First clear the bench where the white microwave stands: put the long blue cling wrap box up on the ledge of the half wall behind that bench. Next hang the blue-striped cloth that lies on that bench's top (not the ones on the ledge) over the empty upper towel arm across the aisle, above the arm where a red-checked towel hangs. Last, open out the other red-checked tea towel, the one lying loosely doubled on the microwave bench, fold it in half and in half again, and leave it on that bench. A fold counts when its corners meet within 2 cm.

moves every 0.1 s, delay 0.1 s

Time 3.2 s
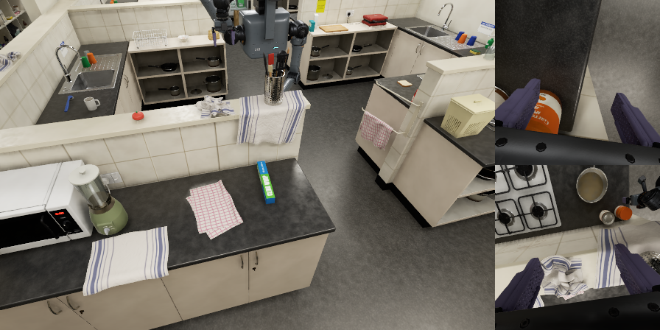C544 R464639648500600500597500526094e424576713 L543795667500600500597500526094e585734747

hold
R500497500 L500497500
R500490500e500491500 L500490500e500491500
R500482500e500482500 L500482500e500482500
R500477500e501477501 L500477500e500478500
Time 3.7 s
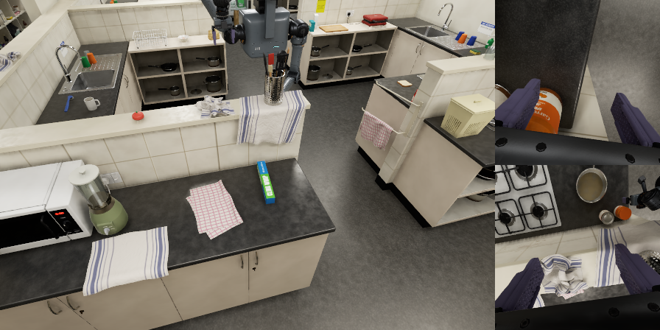C544 R464634648500600500597500526094e424572713 L543791667500600500597500526094e585730747

R500476500e503477501 L500476500e500479500
R500477500e502478500 L500478500e500479500
R500483500e497481498 L500483500e500479500
R500492500e495488498 L500491500e500485500
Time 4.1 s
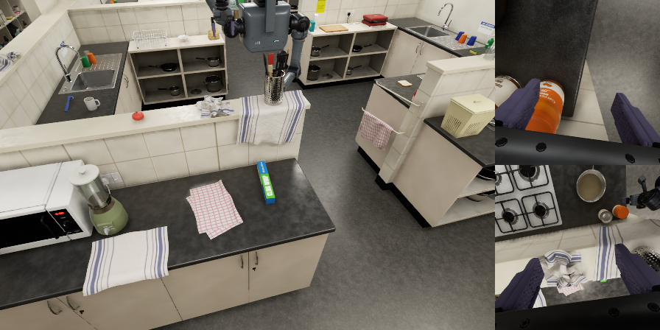C544 R464625648500600500597500526094e425563713 L543781667500600500597500526094e585720747

Re497496499
hold
hold
hold
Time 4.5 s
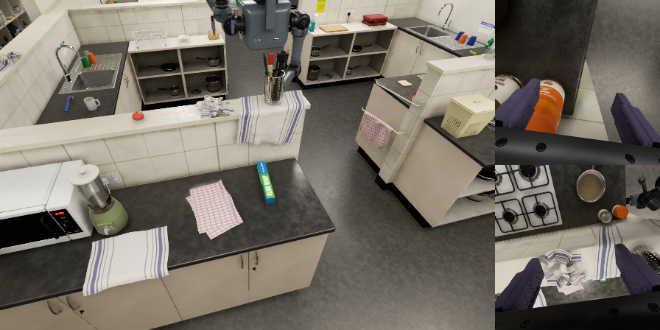C544 R464624648500600500597500526094e424562713 L543781667500600500597500526094e585719747

L507507514501497502500
L513514529502493504500
L518519540503491505500
L520519542502490505500
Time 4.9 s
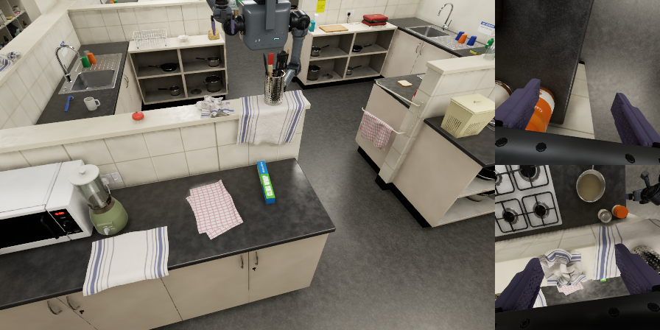C544 R464624648500600500597500526094e424562713 L546785676496600502595503532094e585719754

L523519545502490504500
L525517545502490503500
L526514544502491501500
L527512545502492500500
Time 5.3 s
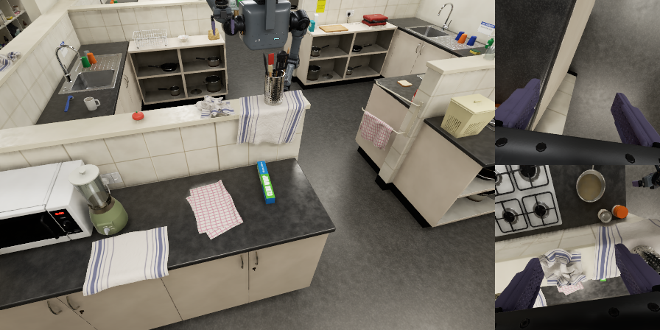C544 R464624648500600500597500526094e424562713 L558793698489599504587507548094e584714781

L528510545502492499500
L529508545502492498500e505482536
L531506544502493497500e508481534
L531503544502494496500
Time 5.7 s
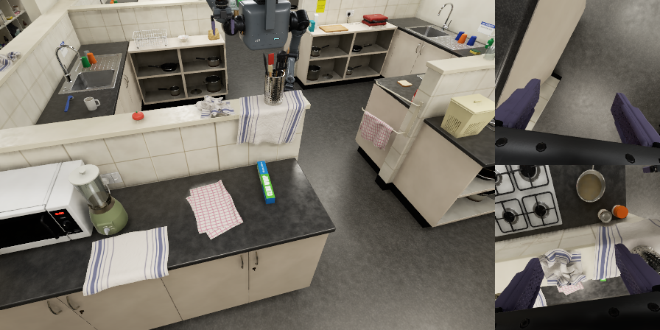C544 R464624648500600500597500526094e424562713 L571797718491599506581504558094e585706797

L530500545502495496500
L532498545502496496500
L533496544502497495500
L533494543502497494500
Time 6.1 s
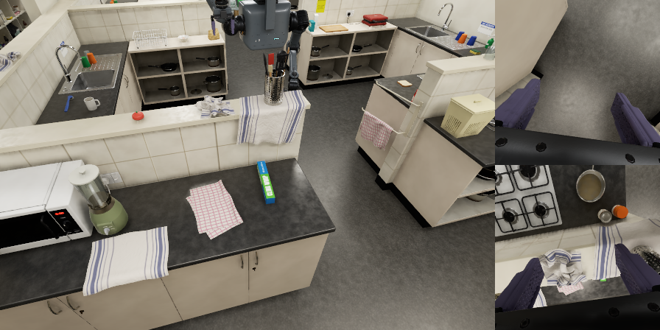C544 R464624648500600500597500526094e424562713 L582796736496600508578498563094e586698808

L532493541502497494500
L528493538501498495500
L522494529501498496500
L517495521501499496500
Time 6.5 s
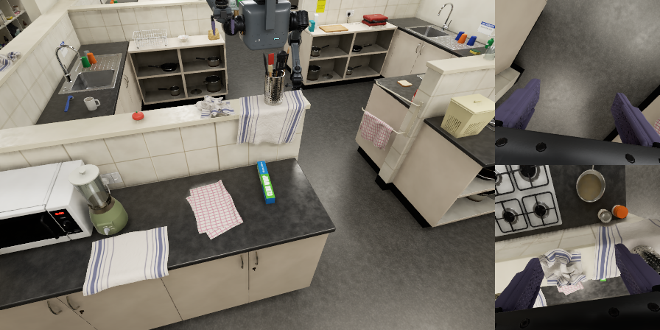C544 R464624648500600500597500526094e424562713 L596793755504599511574490566094e590684821

L509497510
L503499504
hold
hold
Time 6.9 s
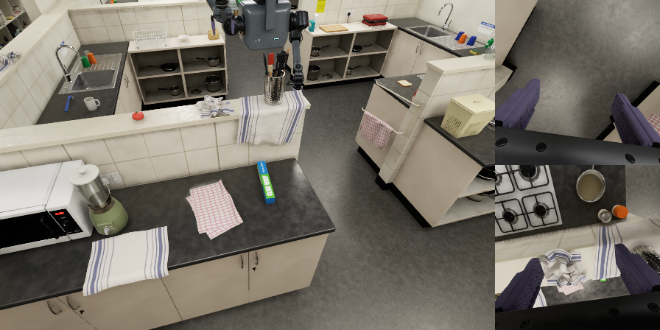C544 R464624648500600500597500526094e424562713 L599792757506599511574488566094e591681822

hold
B500506503
B499516510
B497527517
B496537522
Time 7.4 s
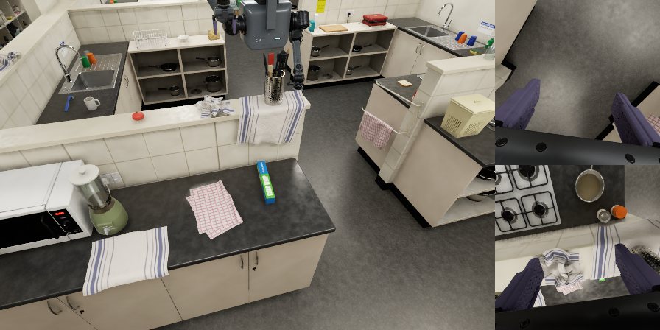C544 R470624648500600500596500528094e431562712 L602792760506599511573488568094e595682826

B496546527
B495553532
B494558536
L500500501 B493562539
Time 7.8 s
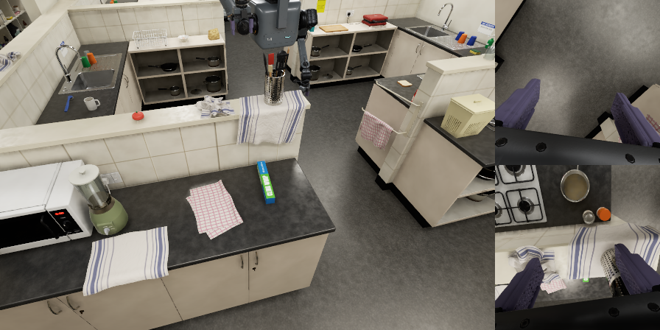C544 R499624651500600500593500536094e456562712 L621792775505599512567488574094e608682841

B493565540
R500500500 B493565540
B493563538
B494559536
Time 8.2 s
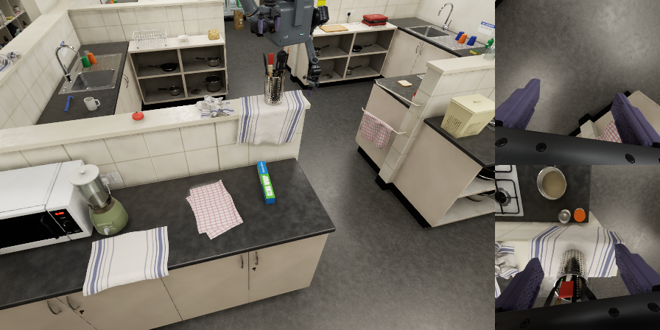C544 R532624658500600500589500546094e479562713 L641792794504599512558488580094e619682856

B495553533
B495546529
B496538523
B497528517
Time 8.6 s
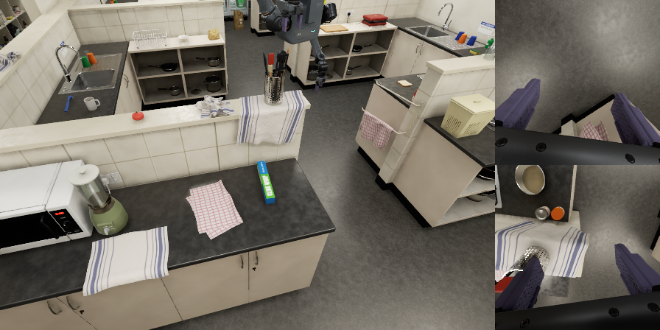C544 R566624670500600500583500556094e510562719 L659792817502599512549488586094e631682877

B499517511
hold
B503499502
B509496503
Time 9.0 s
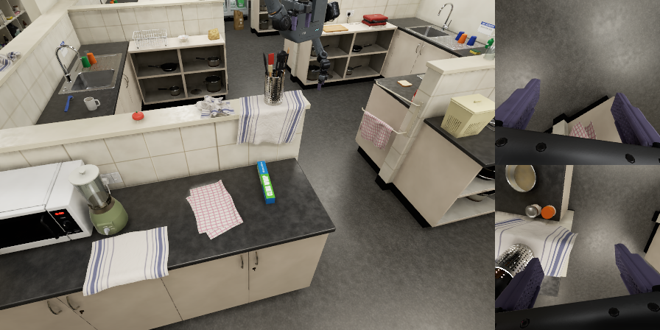C544 R575624673500600500581500558094e515562720 L663792823502599512546488588094e633681881

B516494506
B523491509
B528489512
B534487514
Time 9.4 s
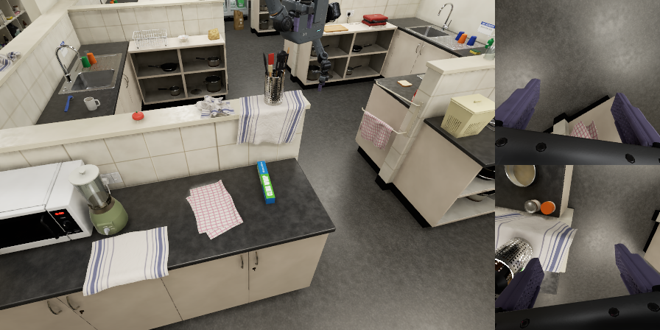C544 R579624664500600500580500560094e518562708 L663792816502599513545488589094e633681872

B540485516
B545483518
B549481520
B553479521
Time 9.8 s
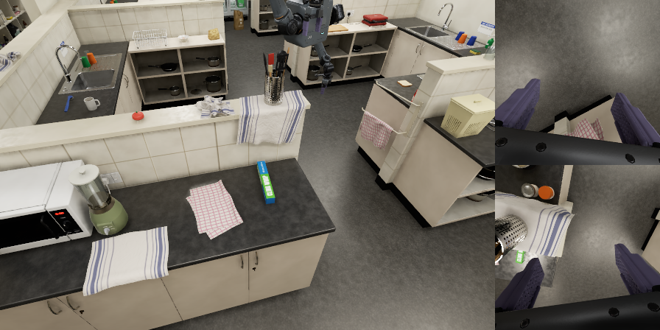C544 R590624644500600500577500564094e528562683 L667792800501599513540488591094e633681853

B557478523
B561477524
B563477525
B564476526
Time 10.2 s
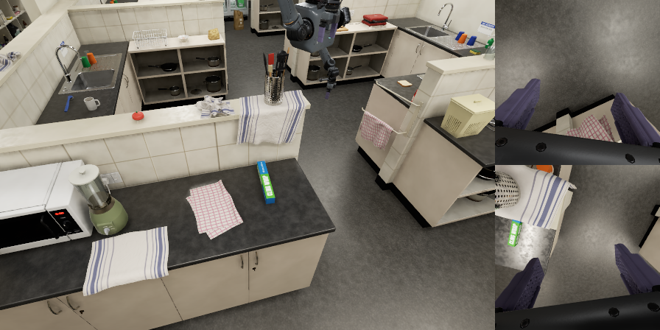C544 R605624621500600500573500569094e539562660 L672792781500599513534488593094e635681835

B565475527
B566475527
B567475526
B566475526
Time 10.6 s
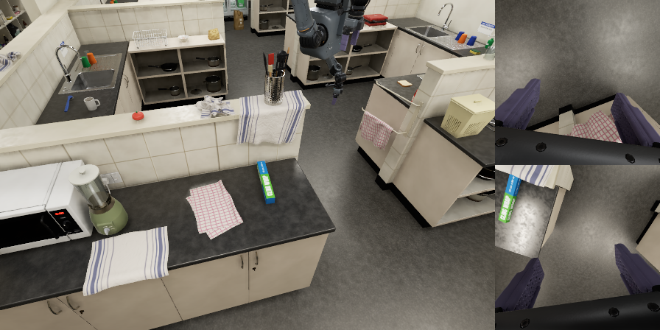C544 R630624589500600500566500575094e563562617 L682792754499599513525488596094e641681801

B564476526
B562476525
B559477524
B556479523
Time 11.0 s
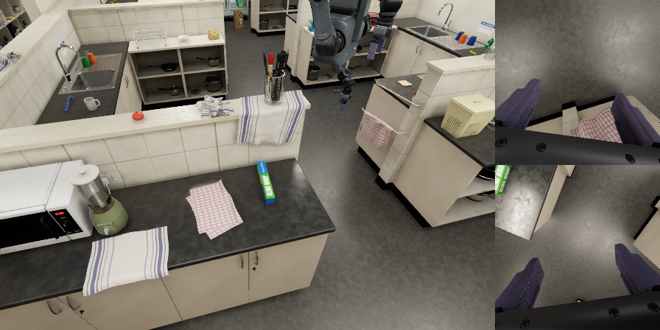C544 R653624563500600500560500580094e584562586 L692792732498599513518488598094e647681776

B552480521
B548481519
B543483517
B538486516
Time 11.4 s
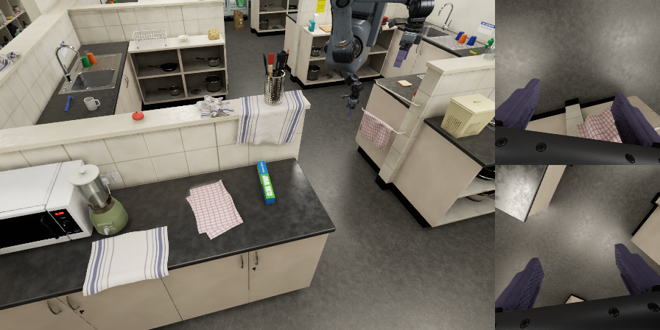C544 R673624543500600500555500584094e602562563 L701792714497599512512488599094e654682756

B533488513
B527489511
B520491508
B514494506
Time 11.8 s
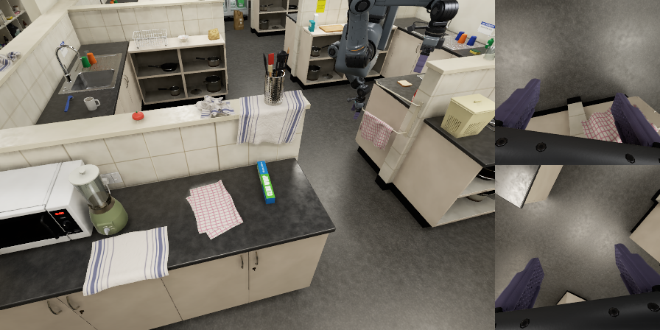C544 R687624532500600500552500586094e613562551 L708792704497599512508488599094e658682746

B508497503
B503498502
B502495504
B505488509
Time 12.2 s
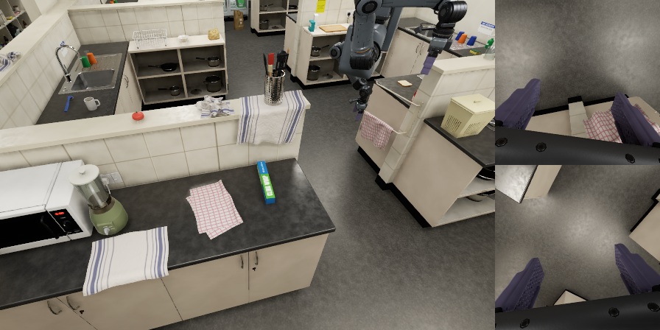C544 R689624530500600500551500586094e615562548 L709792702497599512507488599094e659682744

B509481514
B512474519
B515468524
B518462529
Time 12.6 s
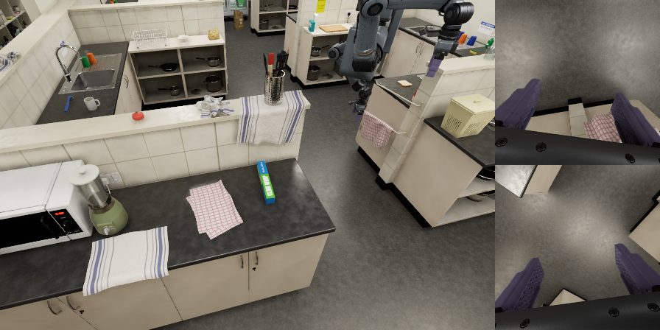C544 R694624521500600500547500589094e620562533 L705792694496599512502488599094e651681731

B521457533
B523452536
B525448539
B527445542
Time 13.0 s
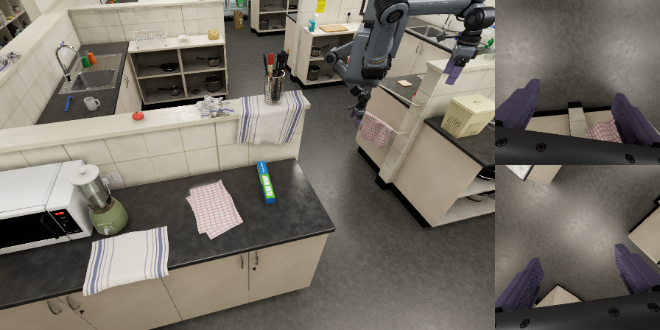C544 R705624503500600500537500593094e631562506 L698792676495599511492488599094e640681705

B529442545
B530440546
B531438547
B531437548
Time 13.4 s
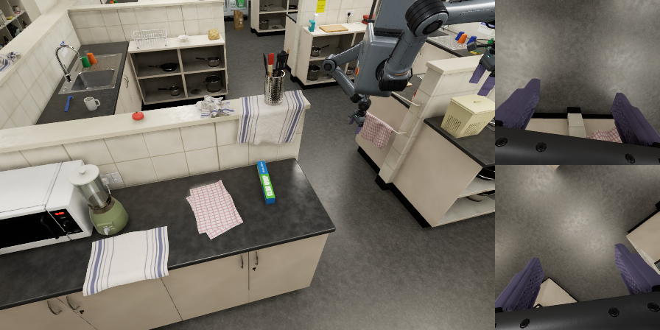C544 R720624483500600500526500597094e644562481 L692792655494599511480488597094e632681681

B531437549
B531437548
B531439547
B530441545
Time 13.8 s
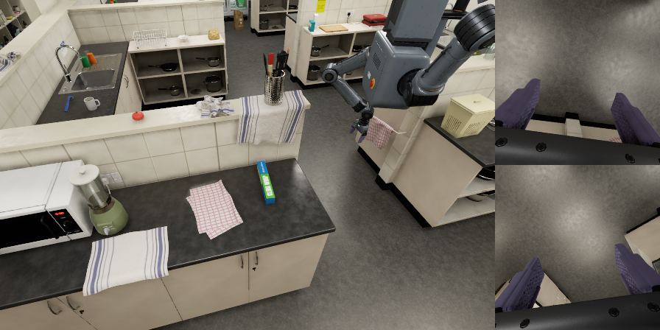C544 R745624460500600500509500600094e673562441 L688792624492599510464488592094e625681635

B528443543
B526446541
B524451538
B522455535
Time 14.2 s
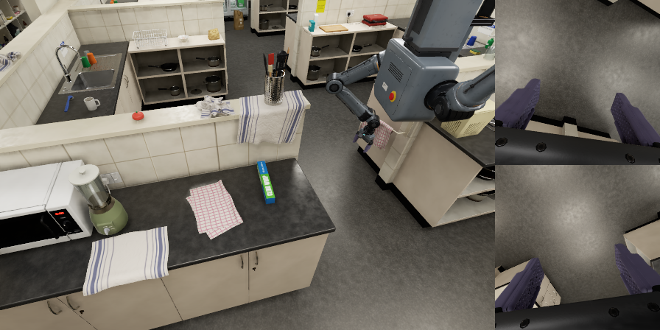C544 R767624444500600500496500600094e697562417 L689792599491599508452488587094e624681604

B519460531
B516465526
B513471521
B510478517
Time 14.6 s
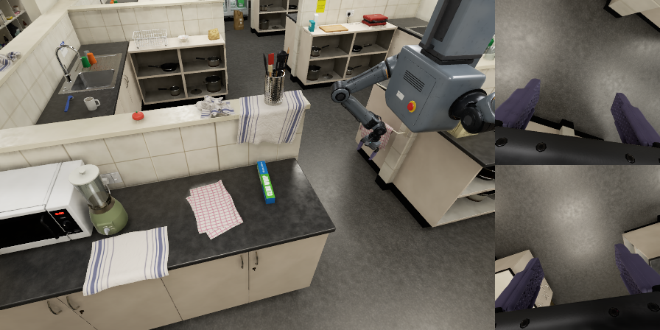C544 R783624435500600500487500599094e714562403 L691792583490599508444488582094e626681583

B507484513
B504491507
B502497503
B499501505
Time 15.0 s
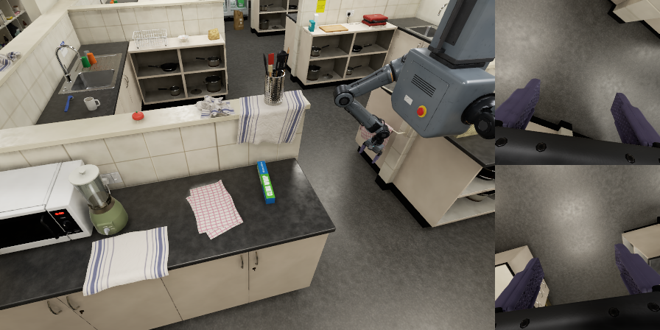C544 R788624433500600500484500599094e719562400 L693792577490599507442488580094e627682577

B497503511
B495504518
B493505525
B491507532
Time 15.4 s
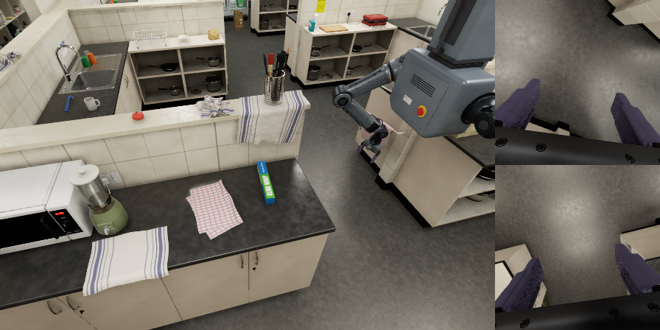C544 R790624438500600500480500598094e723562402 L688792579489599507438488578094e621682574

B489508538
B487509544
B485511550
B484512556
